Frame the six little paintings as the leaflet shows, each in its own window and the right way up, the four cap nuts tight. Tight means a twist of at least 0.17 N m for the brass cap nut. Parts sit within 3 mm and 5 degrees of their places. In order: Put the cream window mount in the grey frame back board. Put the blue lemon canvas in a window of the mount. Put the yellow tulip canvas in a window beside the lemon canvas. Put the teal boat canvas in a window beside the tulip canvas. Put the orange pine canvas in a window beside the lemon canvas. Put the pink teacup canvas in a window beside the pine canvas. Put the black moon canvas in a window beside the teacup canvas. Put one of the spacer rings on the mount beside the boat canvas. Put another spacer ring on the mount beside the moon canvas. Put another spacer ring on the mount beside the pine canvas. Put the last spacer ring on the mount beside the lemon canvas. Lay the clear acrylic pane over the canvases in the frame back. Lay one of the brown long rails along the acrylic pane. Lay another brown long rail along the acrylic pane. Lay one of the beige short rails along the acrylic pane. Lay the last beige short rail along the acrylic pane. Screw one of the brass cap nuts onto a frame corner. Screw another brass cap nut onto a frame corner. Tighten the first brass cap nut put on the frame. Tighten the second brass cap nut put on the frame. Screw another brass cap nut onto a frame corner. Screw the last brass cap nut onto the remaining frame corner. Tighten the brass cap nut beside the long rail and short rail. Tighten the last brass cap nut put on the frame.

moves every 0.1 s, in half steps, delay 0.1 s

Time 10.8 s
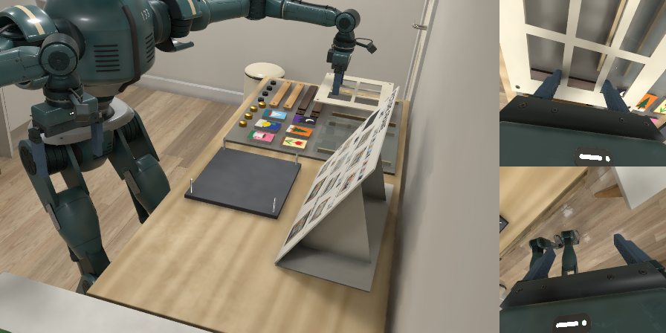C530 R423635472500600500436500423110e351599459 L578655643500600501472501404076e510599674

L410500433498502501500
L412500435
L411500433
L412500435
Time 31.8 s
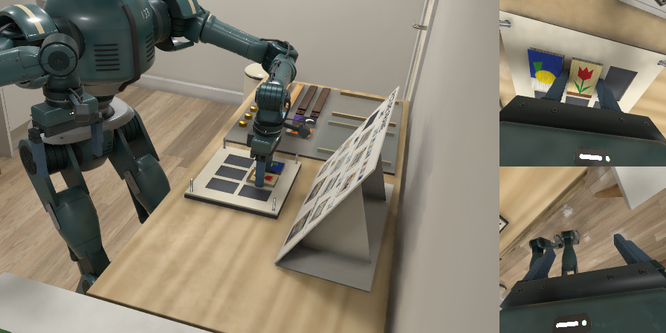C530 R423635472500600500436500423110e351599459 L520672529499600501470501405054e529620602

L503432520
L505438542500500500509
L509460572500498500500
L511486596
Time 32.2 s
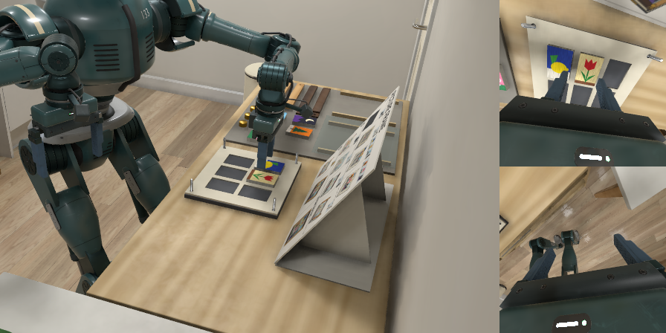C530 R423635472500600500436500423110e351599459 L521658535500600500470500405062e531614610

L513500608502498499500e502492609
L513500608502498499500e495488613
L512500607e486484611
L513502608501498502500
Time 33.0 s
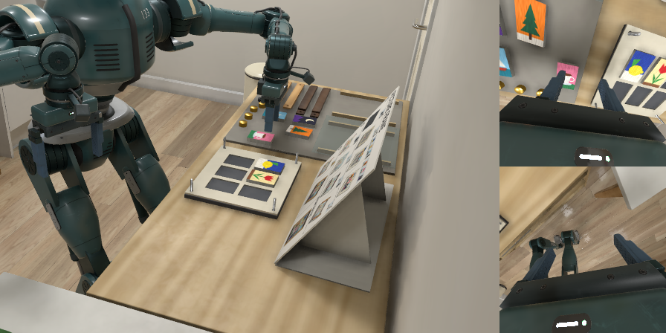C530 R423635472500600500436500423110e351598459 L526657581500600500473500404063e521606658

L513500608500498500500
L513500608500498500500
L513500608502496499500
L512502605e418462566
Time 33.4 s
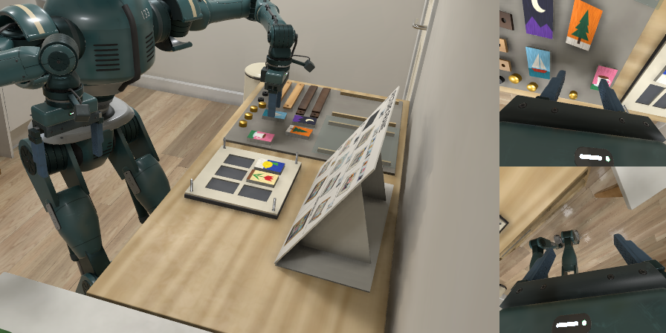C530 R423635472500600500436500423110e351598459 L528657602500600500474500403063e509599674

L511516594500498500500e423468552
L511530578
L507544548
L502546516
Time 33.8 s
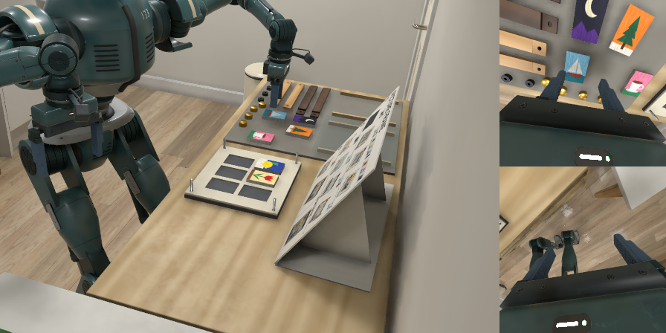C530 R423635472500600500436500423110e351599459 L530660622500600500476500403063e493591685

L501532502
hold
hold
hold
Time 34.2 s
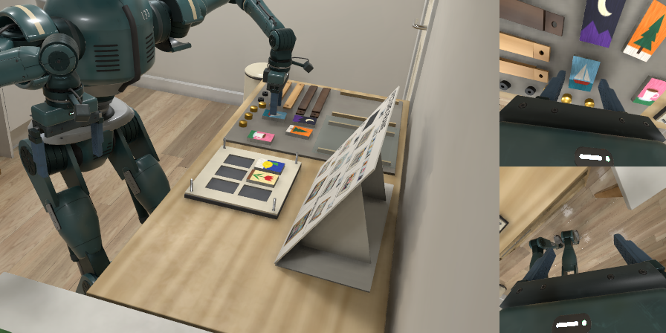C530 R423635472500600500436500423110e351599459 L531667624500600501476501403063e493591685

hold
L500516500
L500532500500498500500
L500530500
L500514500
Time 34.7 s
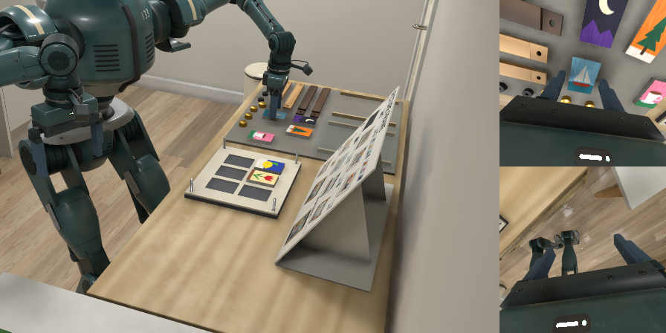C530 R423635472500600500436500423110e351599459 L531670624500600501477501403063e494591685

L500504500
L500502500
L500502500500500500460
L500500500500500500460
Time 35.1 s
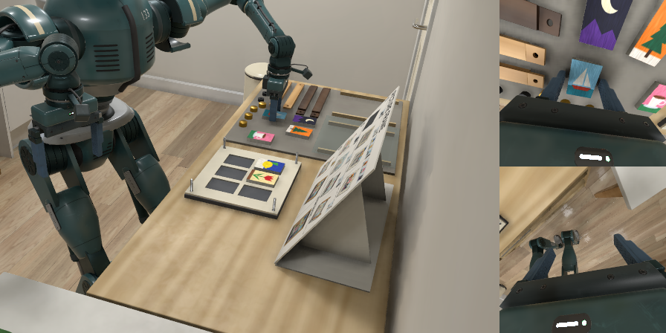C530 R423635472500600500436500423110e351599459 L531672624500600501477501403063e495591684

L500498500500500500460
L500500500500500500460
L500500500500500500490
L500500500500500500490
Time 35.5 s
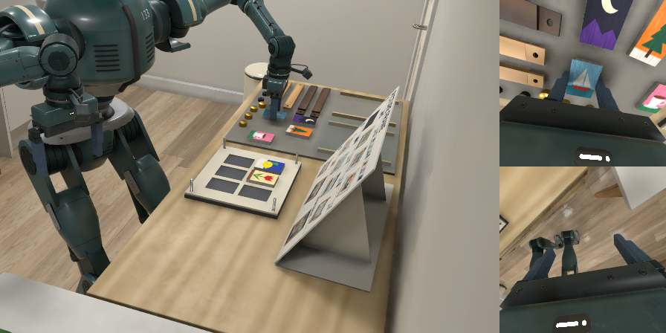C530 R423635472500600500436500423110e351599459 L531672624500600501477501403049e495591684

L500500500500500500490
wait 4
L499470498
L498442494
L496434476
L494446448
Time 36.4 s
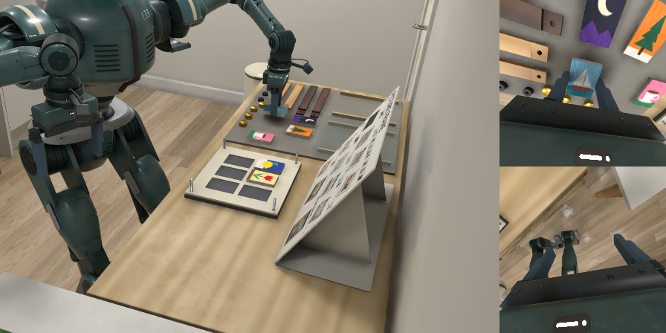C530 R423635472500600500436500423110e351599459 L531666624500600501477501403050e494591685

L490468418500502500500
L486490400
L483500391500502500500
L485500390
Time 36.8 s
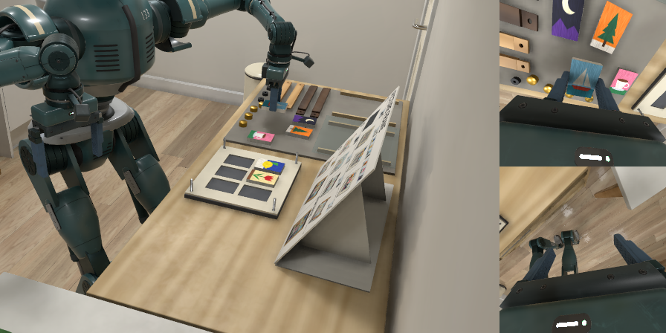C530 R423635472500600500436500423110e351599459 L529659608500600501476501403049e505597678

L485500390500502500500e577544411
L485500390
L485500390500502500500
L483500391
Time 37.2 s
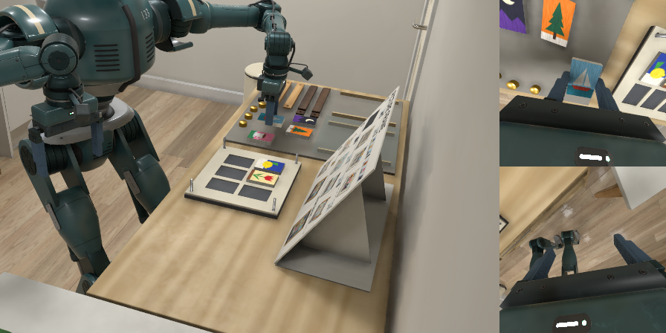C530 R423635472500600500436500423110e351599459 L525659581500600501475501403049e525609652

L483500391498504501500
L485500392
L485500392
L485500392499502498500e512508391
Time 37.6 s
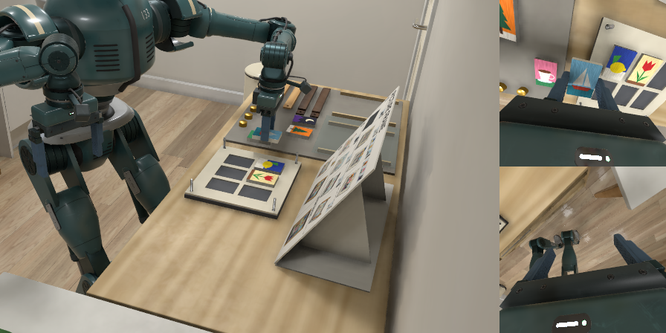C530 R423635472500600500436500423110e351599459 L522659558500600501473501404049e531614628

L483500391e504504391
L483500391e496500391
L485500390498502501500
L485502392
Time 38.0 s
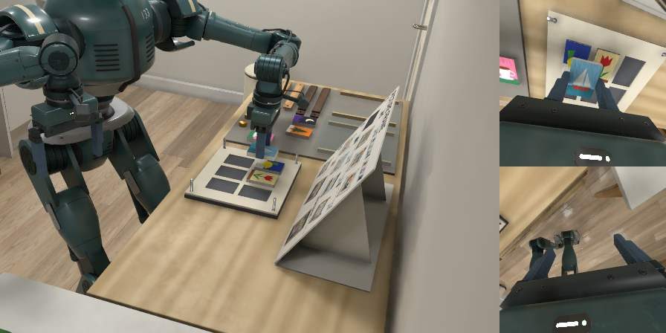C530 R423635472500600500436500423110e351599459 L518659537500600502472502404049e531614609

L486510402498502501500
L490520416
L494534448498502499500
L499544480
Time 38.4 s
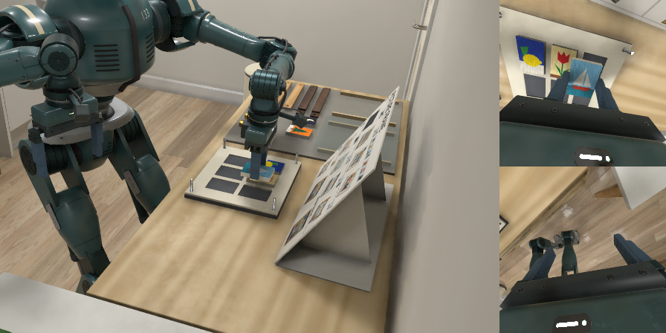C530 R423635472500600500436500423110e351599459 L515661516500600501471501404049e526615589

L501532498
L502512501500500500500
hold
L500500500
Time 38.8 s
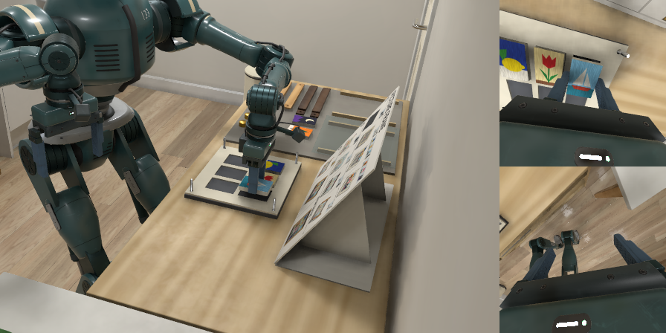C530 R423635472500600500436500423110e351599459 L515667513500600501471501404049e524618587

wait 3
L500508500
L498516501
L498518501
L498514501
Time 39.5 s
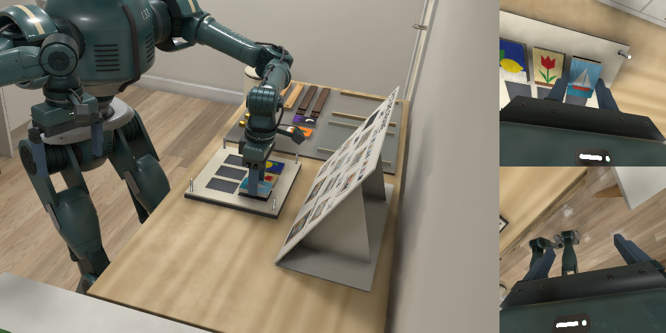C530 R423635472500600500436500423110e351599459 L515669513500600501471501404049e524618587

L500512500
L500512500
hold
hold
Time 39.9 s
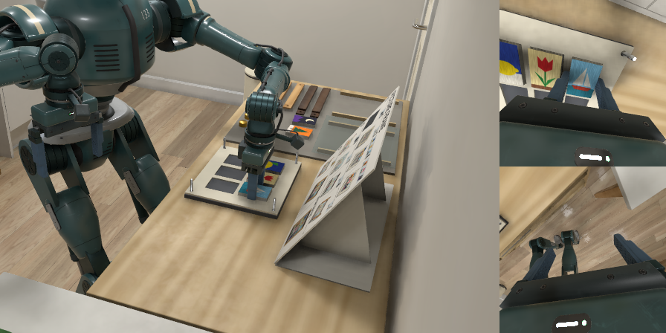C530 R423635472500600500436500423110e351599459 L515672513500600501471501404049e524620587

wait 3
L500502500501500502514
L500502500500500500505
hold
hold
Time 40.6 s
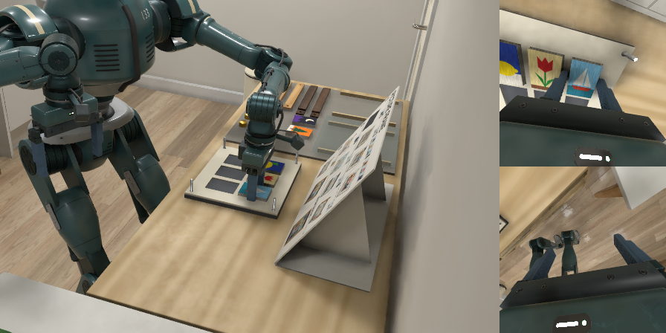C530 R423635472500600500436500423110e351599459 L515672513500600501471501404054e524620587

hold
hold
L500474500
L501448502e508470500
L506432515
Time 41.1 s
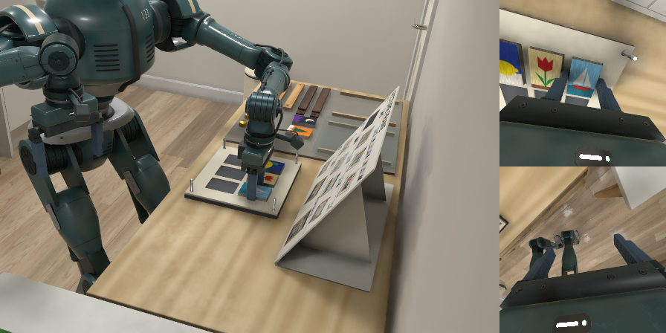C530 R423635472500600500436500423110e351599459 L515670513500600501471501404054e524619587

L514436536501502502509
L525458564
L534484586
L538500595500502500500
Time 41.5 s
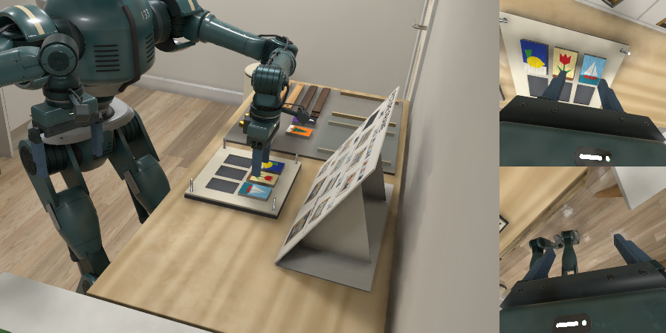C530 R423635472500600500436500423110e351599459 L519657523500600500470500405063e530614599

L539500597
L537500598e511492601
L537500598502502499500e504490598
L539500597e497490596
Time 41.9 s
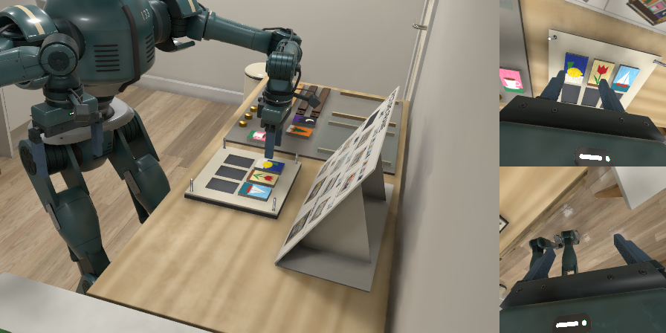C530 R423635472500600500436500423110e351599459 L526657542500600500469500405063e532613615

L538500595501502502500e491488596
L536502596501502502500
L537502598
L539500597502502499500
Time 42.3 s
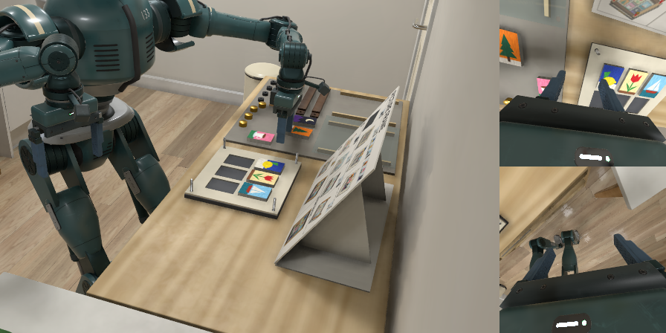C530 R423635472500600500436500423110e351599459 L534657563499600500467500406063e530611637

L539500597
L539500597500502500500
L536502594500502500500
L533516584
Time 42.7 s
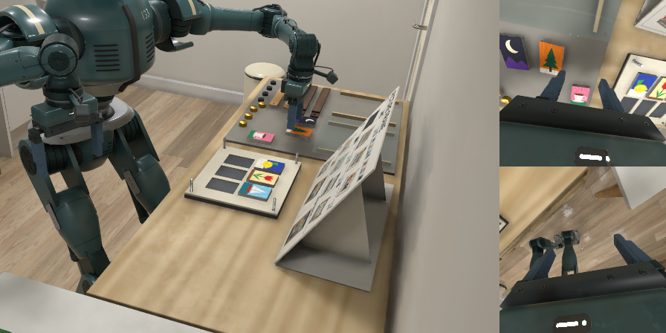C530 R423635472500600500436500423110e351599459 L542657584500600500466500406063e523607656

L526532567502502499500
L515544540
L506546513
L501528502
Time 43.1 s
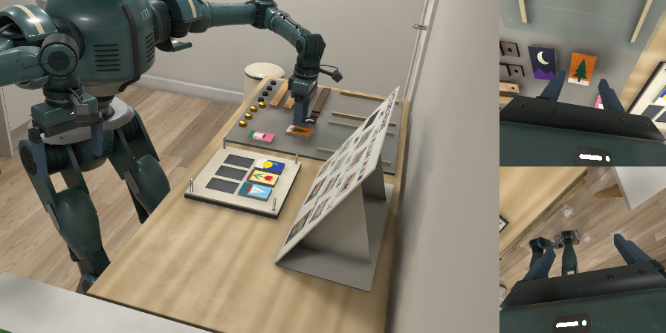C530 R423635472500600500436500423110e351599459 L548663598500600501464500407063e517604666

L499510498
hold
L500500500
hold
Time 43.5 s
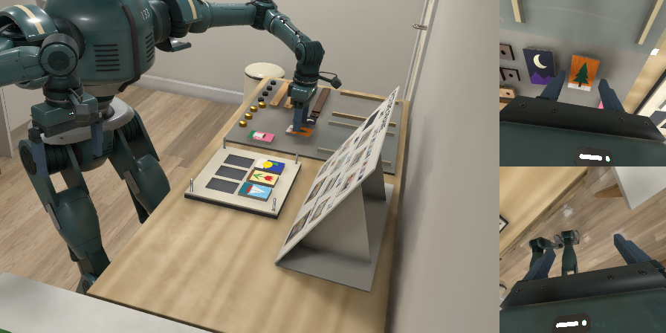C530 R423635472500600500436500423110e351599459 L548667598500600501464501407063e517605665

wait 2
L500516500
L501532502
L500528500
L502514499
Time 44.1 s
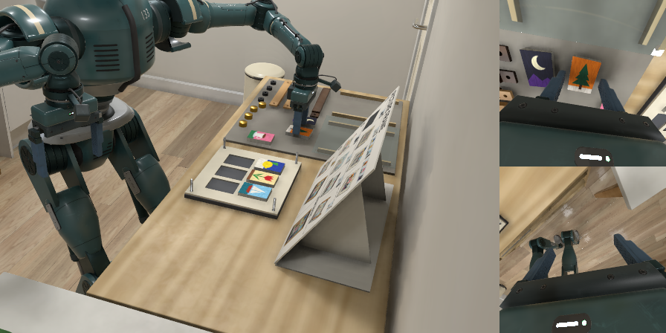C530 R423635472500600500436500423110e351599459 L548670598500600501464501407063e517606665

hold
L500502500
L500500500500498500460
L500500500501498502460
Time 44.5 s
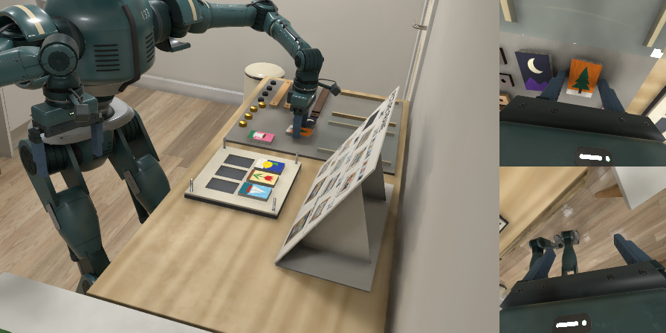C530 R423635472500600500436500423110e351599459 L548672598500600501465501406063e517606665

L500500500501500502460
L500500500500500500460
L500500500499500498490
L500500500500500500490
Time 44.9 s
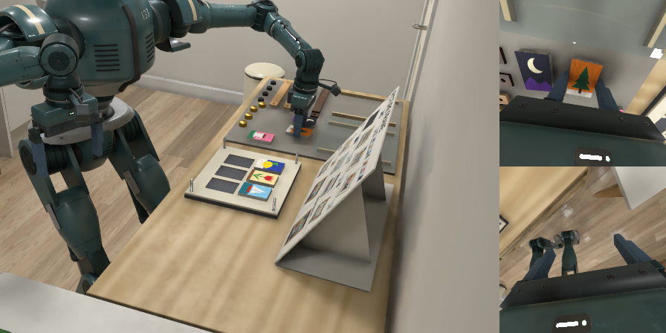C530 R423635472500600500436500423110e351599459 L548672598499600501465501406049e517606665

L500500500500500500490
hold
hold
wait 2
L500470500
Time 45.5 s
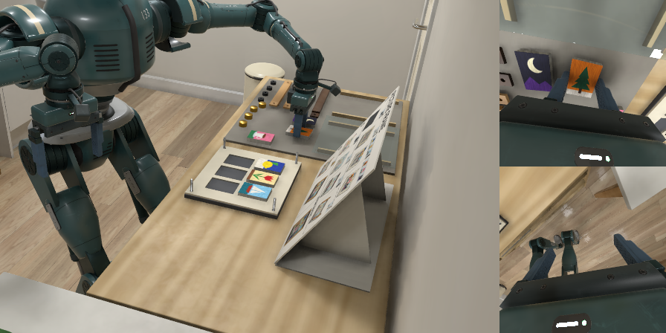C530 R423635472500600500436500423110e351599459 L548672598499600501465501406049e517606665

L497442497
L483434482
L465448462
L446470438501498502500e526504464
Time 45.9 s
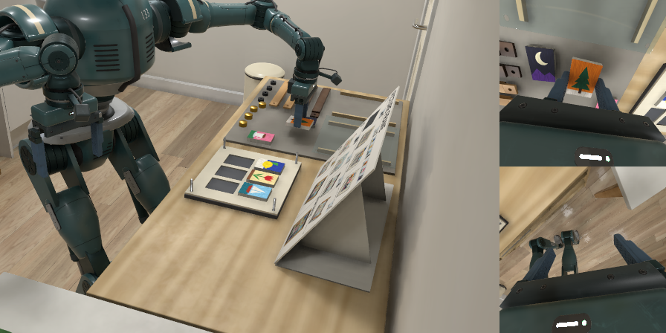C530 R423635472500600500436500423110e351599459 L546663597500600501465501406049e517605665

L432488423
L428498416500498500500
L426502416498496501500
L426502416
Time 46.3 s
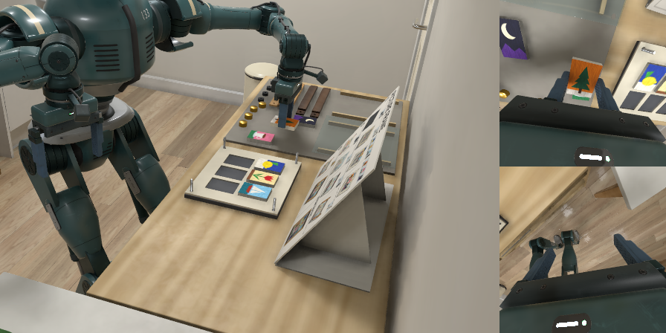C530 R423635472500600500436500423110e351599459 L531659579500600501467501406049e525609651

L426500418501498502500
L428500416500498500500
L428502418500498500500e521516401
L432510425
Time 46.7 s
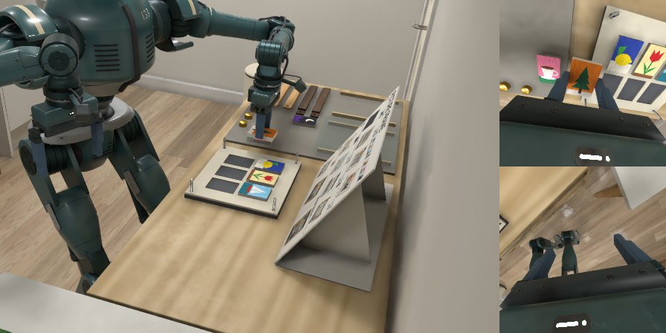C530 R423635472500600500436500423110e351599459 L517659564499600501469501405049e530613636

L443520435498498501500
L464536460
L485544483
L497530497
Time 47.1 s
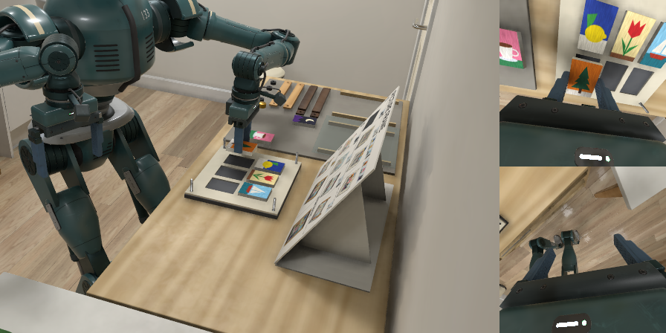C530 R423635472500600500436500423110e351599459 L505663550499600501470501405049e531617620

L500510500500500500500
hold
L501500502
hold
L500500500
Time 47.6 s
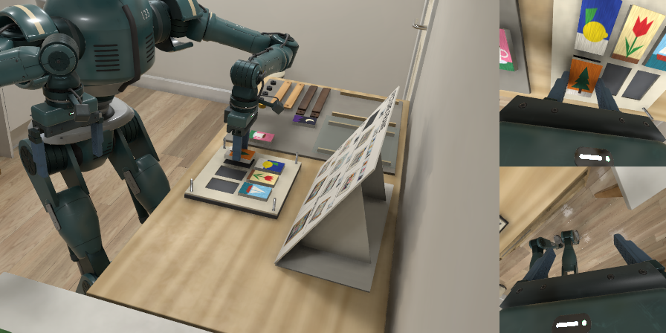C530 R423635472500600500436500423110e351599459 L505667550499600501470500405049e531619619

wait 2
L500508500
L498514499
L498516499
L500514500
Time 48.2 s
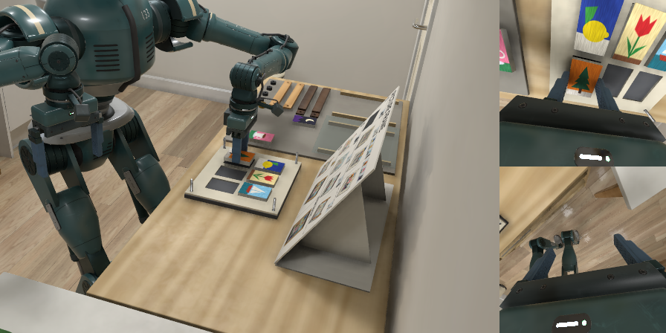C530 R423635472500600500436500423110e351599459 L505669550499600501470501405049e530620619

L500512500
L500510500
L500506500
hold
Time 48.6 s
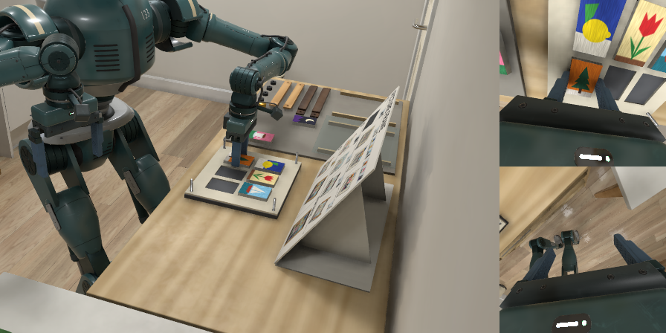C530 R423635472500600500436500423110e351599459 L505671550499600501470501405049e530621620

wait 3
L500502500500498500514
L500502500500498500505
hold
hold
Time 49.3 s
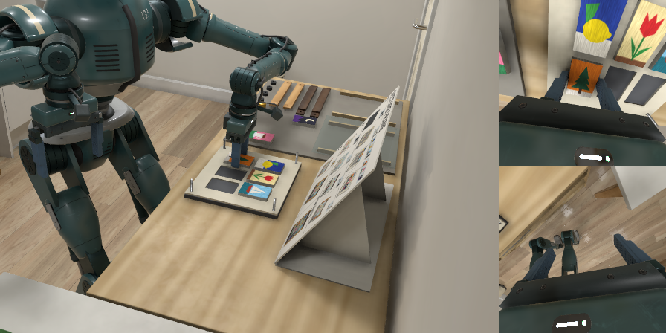C530 R423635472500600500436500423110e351599459 L505672550499600501471501404054e530621620

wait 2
L500472500
L503442503
L510432520
L516440545500500500509
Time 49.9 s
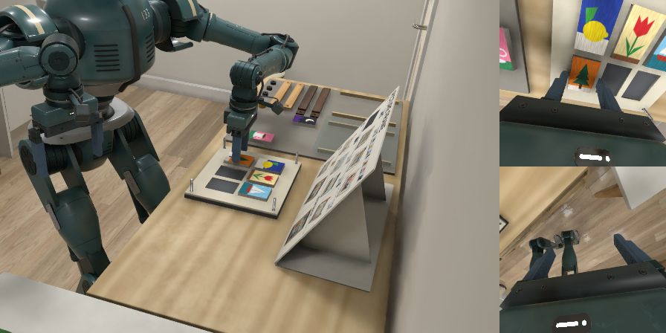C530 R423635472500600500436500423110e351599459 L505665550499600501471500404054e531619619

L530464573502498499500
L540486593e487472607
L542500603500498500500e474468619
L542502601500498500500
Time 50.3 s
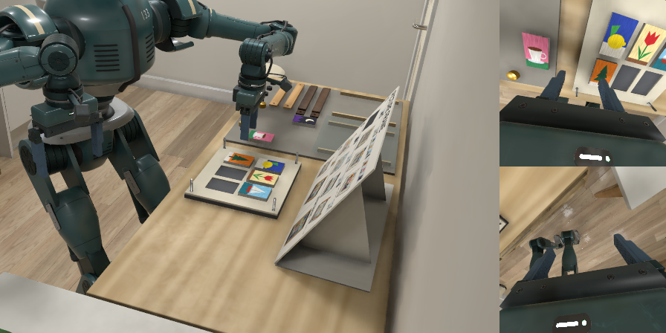C530 R423635472500600500436500423110e351599459 L511657564500600501471501404063e530613635

L537516592
L530530575502498499500
L518544545
L507546519500498500500
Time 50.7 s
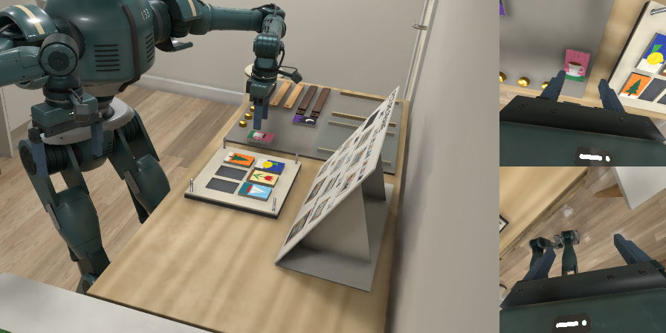C530 R423635472500600500436500423110e351599459 L519660584500600501473501404063e522607658

L501532504
hold
hold
hold
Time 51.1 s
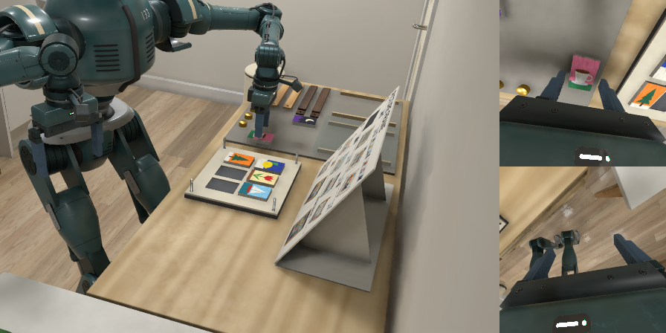C530 R423635472500600500436500423110e351599459 L519667586499600501474501404063e520608660

hold
L502518499
L502532499
L500528500500502500500
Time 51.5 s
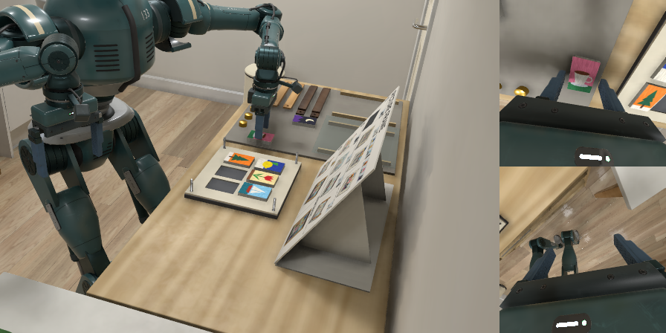C530 R423635472500600500436500423110e351599459 L520669586500600501474501404063e520609660

L500516500
hold
hold
L500500500500500500460
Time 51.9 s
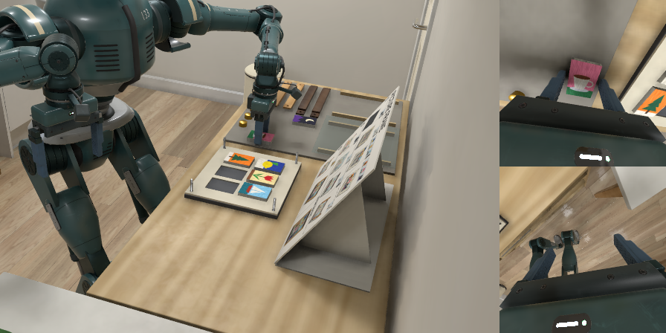C530 R423635472500600500436500423110e351599459 L520672586500600501473501404063e520610660

L500500500500500500460
L500500500500500500460
hold
L500500500500500500460
L500500500500500500460
L500500500500500500490
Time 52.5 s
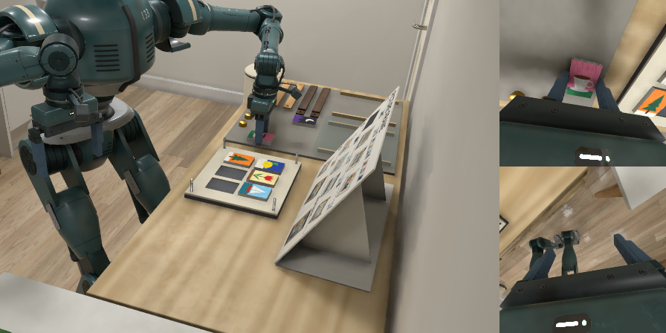C530 R423635472500600500436500423110e351599459 L520672586500600501473501404049e520610660

L500500500500500500490
L500500500500500500490
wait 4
L500470500
L497440495
L489434474
